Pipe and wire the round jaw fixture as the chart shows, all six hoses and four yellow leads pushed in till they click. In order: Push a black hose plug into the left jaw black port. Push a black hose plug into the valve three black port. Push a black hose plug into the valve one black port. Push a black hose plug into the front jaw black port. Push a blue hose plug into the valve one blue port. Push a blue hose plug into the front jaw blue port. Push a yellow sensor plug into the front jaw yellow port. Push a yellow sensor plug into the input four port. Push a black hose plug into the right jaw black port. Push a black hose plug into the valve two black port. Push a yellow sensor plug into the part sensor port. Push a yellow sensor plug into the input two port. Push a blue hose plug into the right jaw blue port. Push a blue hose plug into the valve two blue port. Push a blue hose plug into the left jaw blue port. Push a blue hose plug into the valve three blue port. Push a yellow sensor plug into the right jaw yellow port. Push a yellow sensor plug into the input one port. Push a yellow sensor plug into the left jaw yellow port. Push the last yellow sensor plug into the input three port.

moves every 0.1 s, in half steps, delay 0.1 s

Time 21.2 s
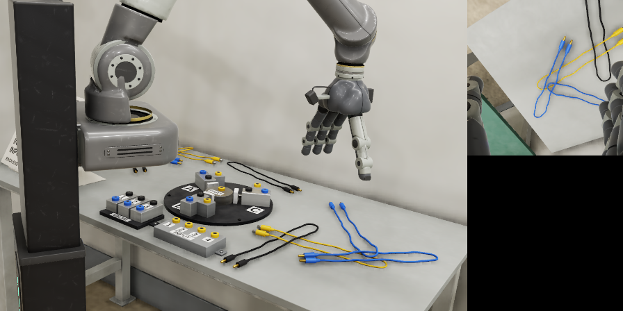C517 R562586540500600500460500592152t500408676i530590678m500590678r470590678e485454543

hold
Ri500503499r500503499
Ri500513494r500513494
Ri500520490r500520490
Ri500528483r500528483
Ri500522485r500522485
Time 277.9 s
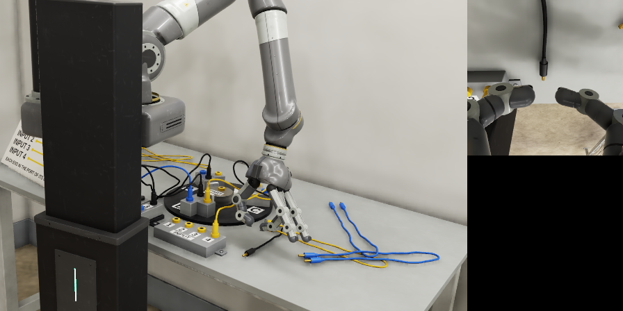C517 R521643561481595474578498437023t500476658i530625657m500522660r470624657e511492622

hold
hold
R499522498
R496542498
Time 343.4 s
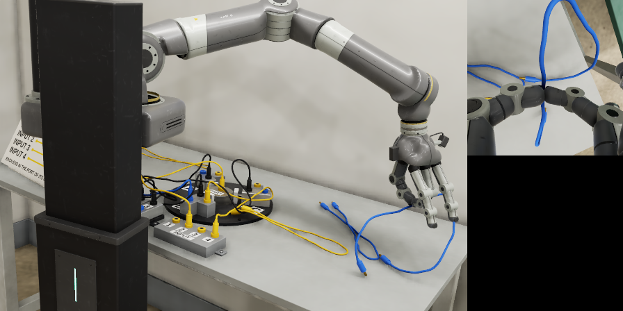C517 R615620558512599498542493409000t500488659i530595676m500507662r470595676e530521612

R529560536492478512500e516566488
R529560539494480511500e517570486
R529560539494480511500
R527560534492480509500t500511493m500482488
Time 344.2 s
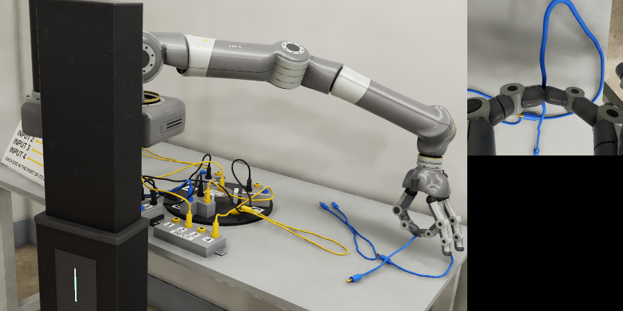C517 R625646572496599489567494426000t500488659i530595676m500507662r470594676e536550600

R513546515498490504500m500483489
R511540512497492503500t500511493m500483488r500501500
R507526508t500509494m500485490
R500516506501498502500t500511493i500499501m500482488
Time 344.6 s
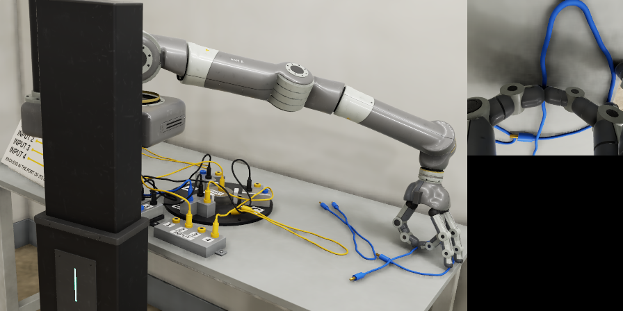C517 R628654575495599485571493430000t500488659i530596675m500507662r470595676e537559590

Rt500513492m500480486
Rt500515490m500477483
R494508500t500516489m500475481
Rt500518488m500472479
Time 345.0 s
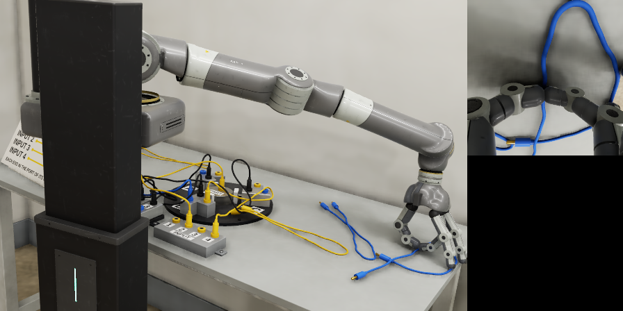C517 R629655575496599484572492431000t500488659i530600673m500507662r470596676e537560590

Rt500518487i500495503m500471478
Rt500513490i500500501m500478483r500505498
Rt500501495i500509495m500495492r500516491
Rt500490498i500520486m500511497r500526483
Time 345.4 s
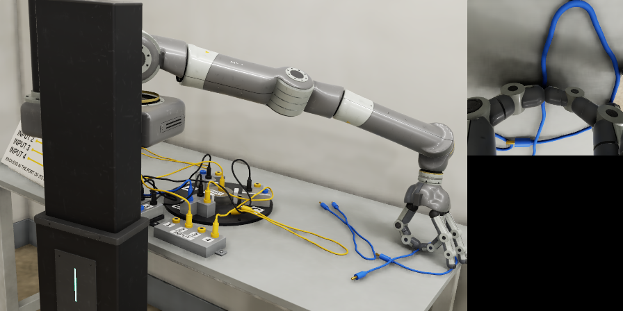C517 R629656576496599484572492431000t500488659i530603672m500507662r470599675e537560589

Rt500488500i500519487m500515499r500523483
Rt500488501i500515488m500516501r500515489
Rt500494501i500507494m500508501
hold
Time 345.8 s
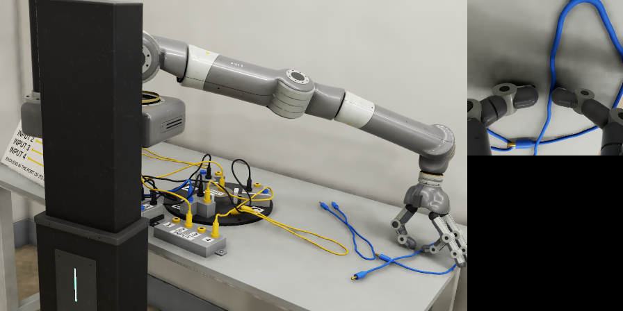C517 R628656576494599486572494431021t500477658i530623658m500521660r470624657e537561587

hold
Rm500499500
hold
hold
R500472500
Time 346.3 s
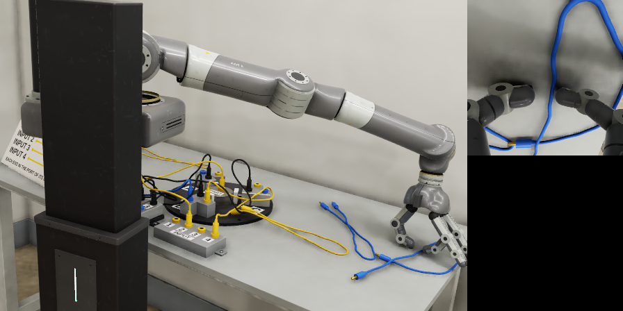C517 R628656575494599486572495431023t500476658i530624657m500522660r470625657e537561587

R497444497
R489434488500504497500
R478440474499506498500
R468448464499508498500e489450557
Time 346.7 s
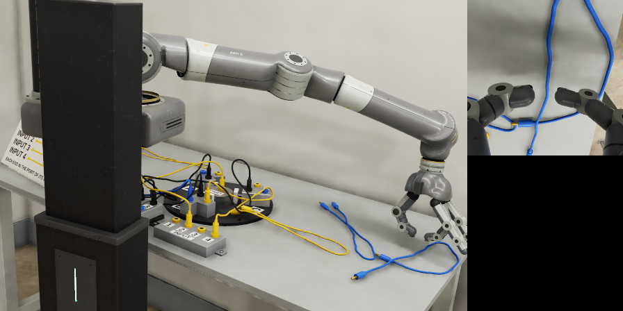C517 R626644572495599487570494429022t500476658i530624657m500521660r470625657e536548600

R457470447496512498500
R446492433495516497500
R437504422493516498500
R428510417491514502500
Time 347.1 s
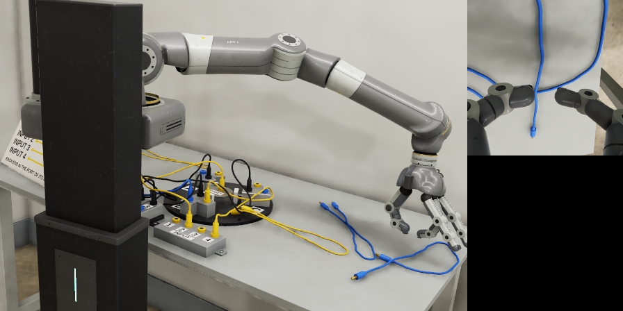C517 R614641558496599484562490422022t500476658i530624657m500521660r470625657e533540609

R418502428489510512500e495494515
R412490439488504523500
R409482444491502526500
R412480444498506523500
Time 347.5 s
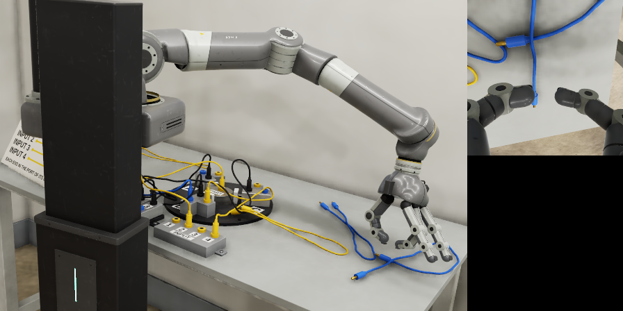C517 R595639543483596478559492420022t500476658i530624657m500521660r470625657e532537612

R433500460502506514500e505498490
R465532478502504509500
R485538492
R497516497
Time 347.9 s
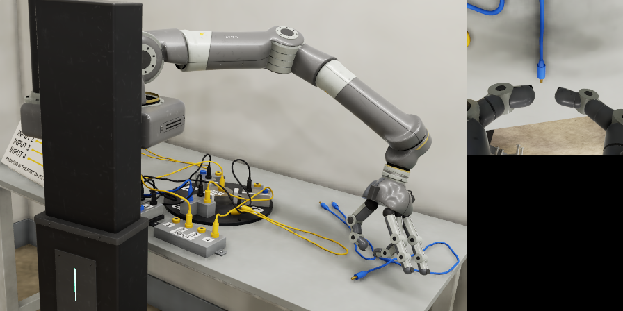C517 R585643538476595480557498418022t500476658i530624657m500521660r470625657e533538610

hold
hold
R497522503500496500500
R494542502500494500500
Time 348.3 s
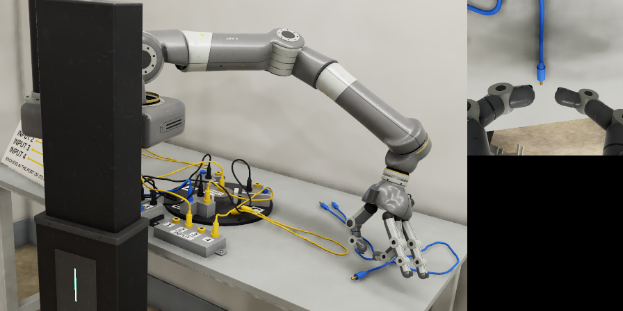C517 R585645538476595480558498419022t500476658i530625657m500521660r470625657e533539610

R494550502
R497550503500496500500
R498540501
R500524500
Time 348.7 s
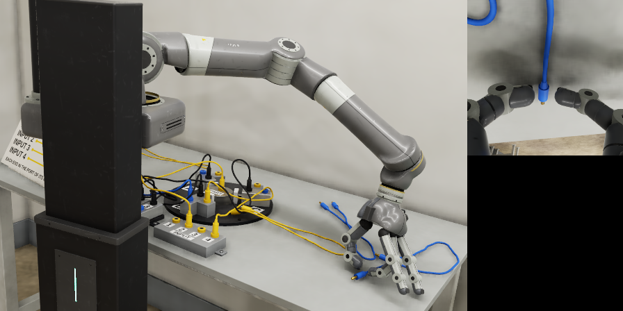C517 R584655538475595479561498420022t500476658i530624657m500521660r470625657e533545609

R498512501
Ri500499501
R500504500i500498502
R500504500t500503501i500499502m500496501
Rt500504501
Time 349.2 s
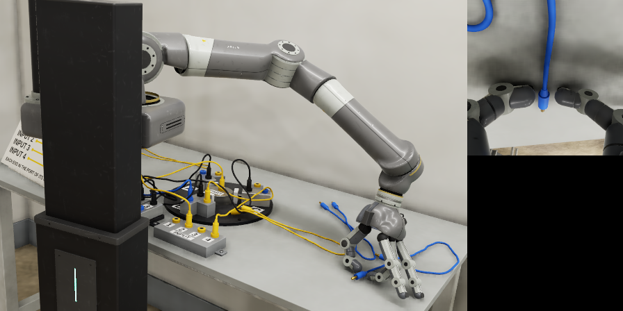C517 R584656538476595479560497420022t500476657i530626656m500521660r470625657e533546609

Ri500499501m500495500
Rt500503501m500495500
Rt500503501m500495500
Rm500495500
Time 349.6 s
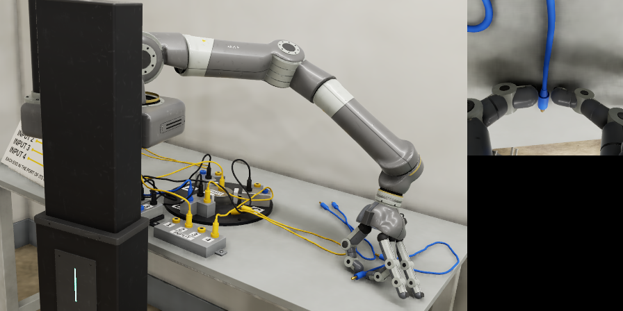C517 R584656538477595479560497420012t500480657i530625657m500516660r470625657e533546609

Rt500503500m500495500
Rt500501499i500499501m500495497r500499500
Rt500508495i500496503m500485490r500496503
Rt500513491i500492506m500477483r500493506
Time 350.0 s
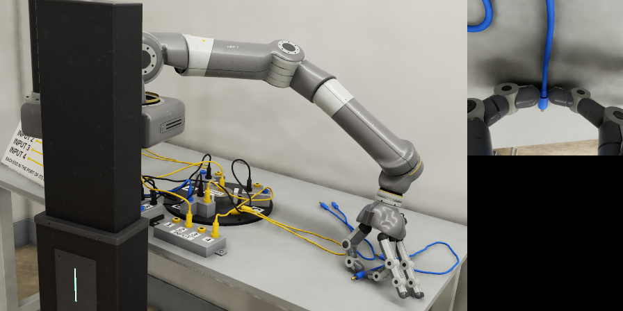C517 R584656538477595479560497420008t500482657i530625657m500513660r470623659e533546609

Rt500515491i500489509m500477484r500493506
Rt500517491i500488510m500475484r500494504
Ri500488509r500495504
Rt500517490i500488509r500496502
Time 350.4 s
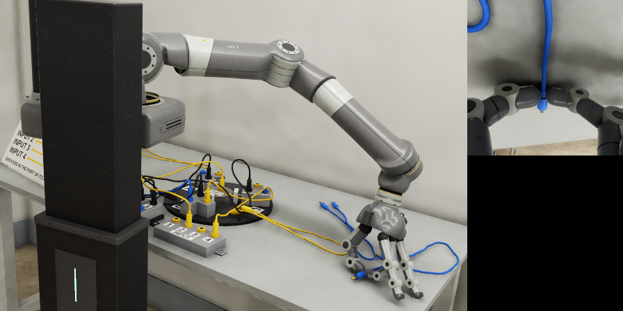C517 R584656538478595478561495421005t500483658i530621661m500512660r470611668e533546610

Ri500490508m500474482r500499500
Ri500492506r500499501
R495500504r500494504
R493476514504496502500e496482511
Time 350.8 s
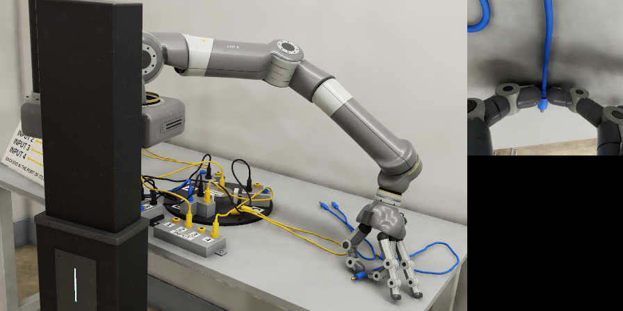C517 R584656538478595478560495420005t500483658i530621661m500512660r470608670e533545610

R492446528506492498500r500498501
R488430556508482493500t500515490i500492505m500476484r500500499
R480428584511474488500t500512492i500492505m500480487r500499500
R475440602512468484500t500511493i500492505m500482489r500496502e439404577
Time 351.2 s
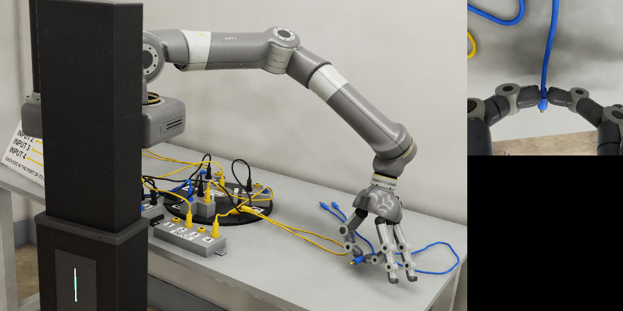C517 R582645547485597480568496427005t500483658i530611668m500512660r470604672e526530622

R473452609514464483500t500512492i500492505m500480487r500494503e434412568
R473464612517464483500t500514491i500492505m500477485
R474468613518464484500t500516490i500493504m500475483
R474474613519462486500t500516489m500474482r500497501
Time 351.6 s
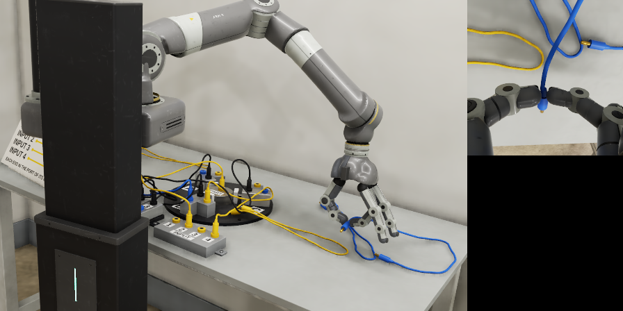C517 R577635572503599490585492447005t500483658i530601674m500512660r470598675e511509634

R473478612521462487500t500518489m500473481e450424507
R473478612522462489500r500497501e456432498
R471478613522462489500e464434489
R468476613523460490500e470438481
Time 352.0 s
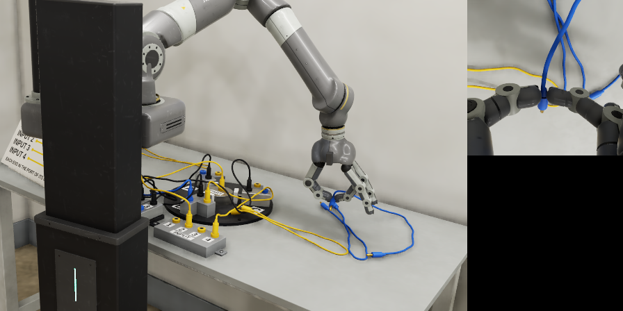C517 R571629597514599508596488473005t500484658i530598675m500512661r470595676e501493634

R466474610526460493500e479448476
R463472607527458498500
R459468602526456499500
R452460595525452502500
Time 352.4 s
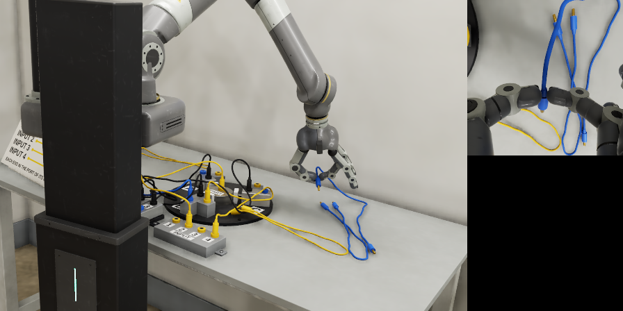C517 R563623622513594530599485503005t500484658i530598675m500512661r470594676e496482629

R443452581524452509500
R431440549517454514500
R421436519516456518500
R419450499524466524500
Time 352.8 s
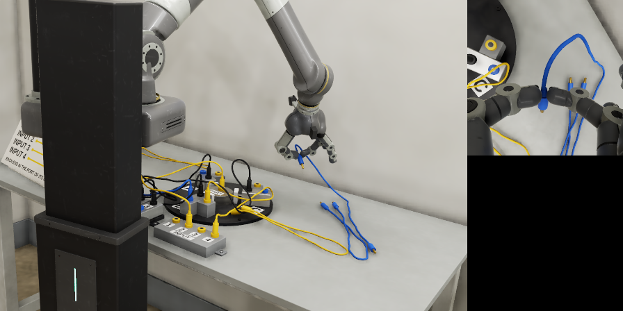C517 R549612637495589545593488535005t500484658i530598675m500512661r470594676e493472621

R430472490533476532500e550506451
R451502490540490534500
R469524492546502534500
R480538496547510533500t500516490i500499500m500475483
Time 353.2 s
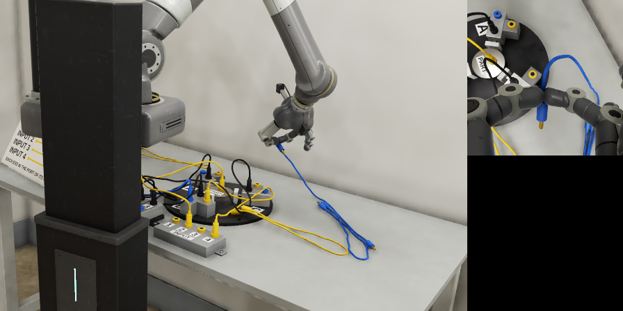C517 R535608637471571564589495546000t500486657i530598675m500508658r470594676e507478610

R489548496548514530500
R489562496546514526500i500499500
R489572496544514523500i500497501
R493572495533512516500t500517490m500474482
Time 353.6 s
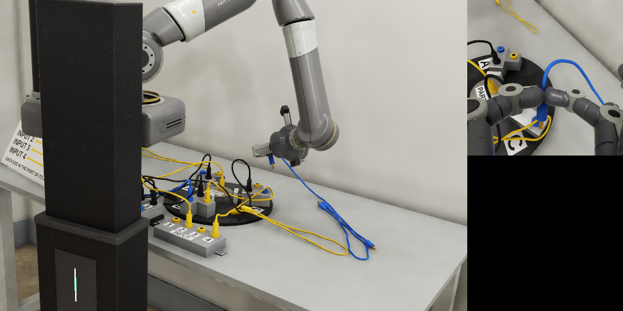C517 R532618638466539586593498537000t500486657i530597676m500508659r470594676e529502595

R496566495519508510500e544598465
R496542498
R497516500501504502500t500517489
Rm500473480
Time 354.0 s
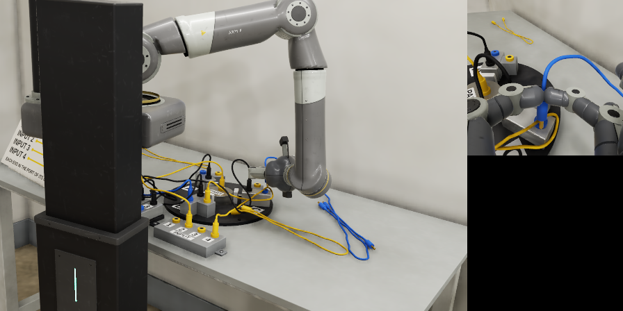C517 R531629638468525591594499533000t500487658i530594676m500508660r470594676e535516590

Rt500515490i500499501m500477484r500499501
Rt500512493i500495502m500481488r500495502
R501500502501500502500t500509495m500486492
R505494503514498504500i500498500r500498500
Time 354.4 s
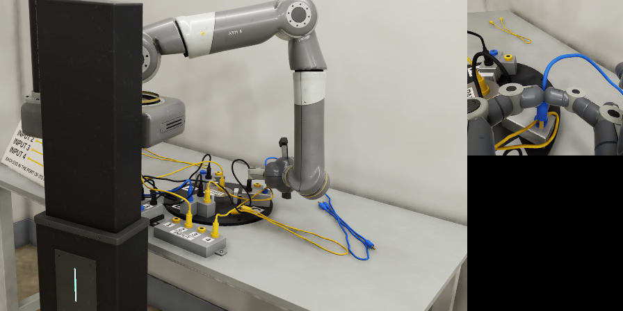C517 R531629637469525592595499532000t500486658i530592678m500508660r470592678e535516590

R507490505526498509500i500502499r500502499
R507500502522500507500t500510494m500485491r500504499
R501514502t500512493i500503499m500482489r500503499
R492514507t500509495i500501500m500486492r500501500
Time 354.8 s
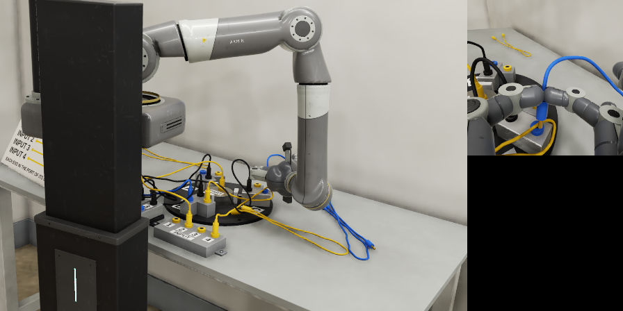C517 R532628638468511594595499533000t500486659i530592677m500508661r470593677e538524583

R485506510i500501500
R484502512
R482500513t500509494
R484500512r500501499
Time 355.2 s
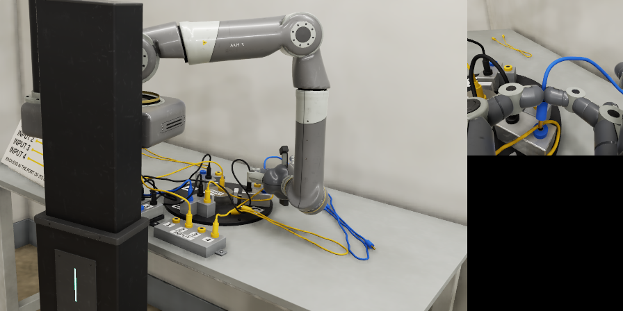C517 R529630640468511594595499532000t500486659i530594677m500508661r470594677e538525584

R488500508i500501499
R493500504
R495500504
R495504504t500510494m500484491
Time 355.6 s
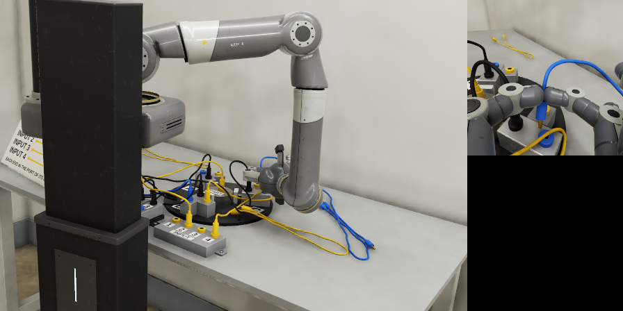C517 R527630642468511594595499533000t500486659i530594676m500508661r470594676e538524585

R497508503t500512492m500482488
Rt500514491m500479486
Rt500515490m500477484
Rt500517489m500475482
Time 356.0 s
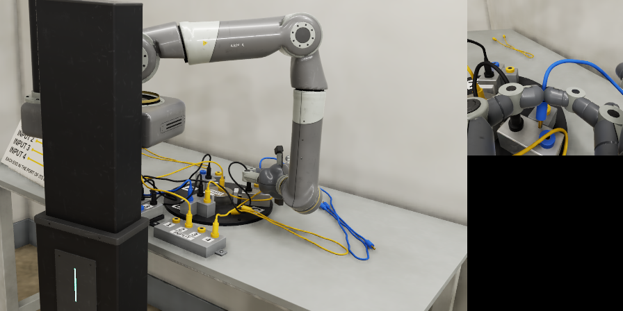C517 R527631642468511594595499533000t500487659i530595676m500508661r470595676e538525585

Rt500518487m500472479
R498494501
R500484500
R505482496
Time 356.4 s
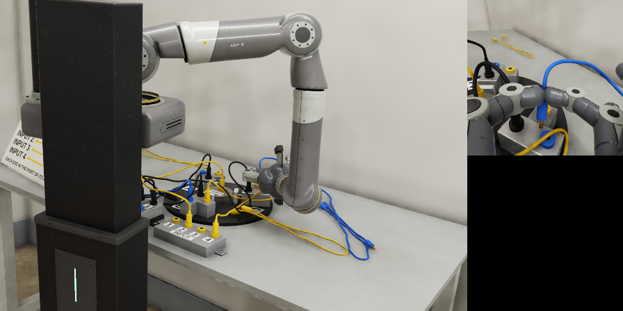C517 R527630642468511594594499533000t500487659i530595676m500508661r470595676e538524585

R512484492
R516494488t500515490i500498501m500476483r500498501
R516506488501500502500t500512492i500495502m500481487r500495502
R509508492t500509494m500485491
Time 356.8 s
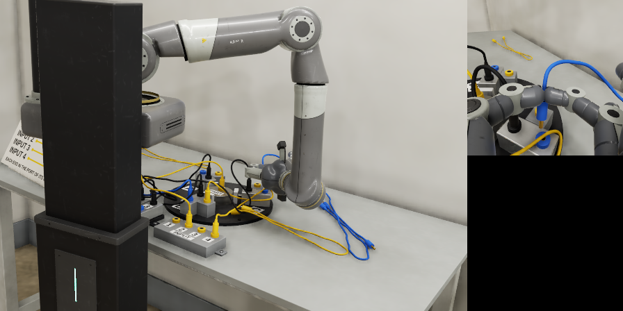C517 R529627640468511594595499533000t500487659i530594676m500508661r470594676e538523583

R503502497i500499501r500499501
Ri500502500r500502499
hold
hold
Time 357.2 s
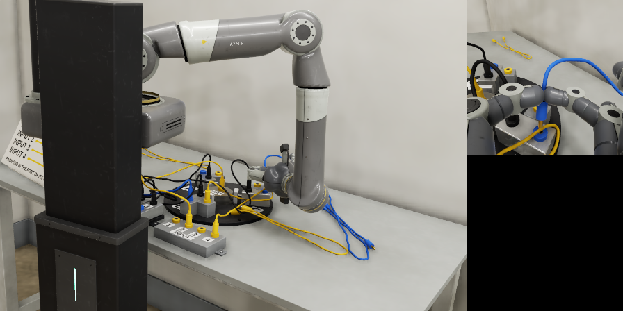C517 R530628640468510594595499533000t500486659i530593677m500508661r470592677e538524583

R493500504500500497500i500501499r500502499e499502508
R484502509
R487508509500500497500
R495512504
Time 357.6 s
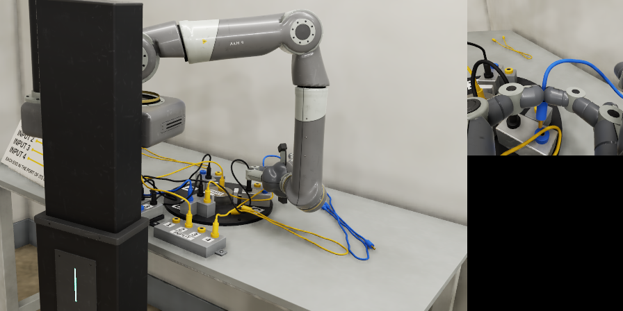C517 R528629641468511594595498532000t500486659i530593677m500508661r470594676e538524584

R506510495
R513504491
R515500490
R518500490
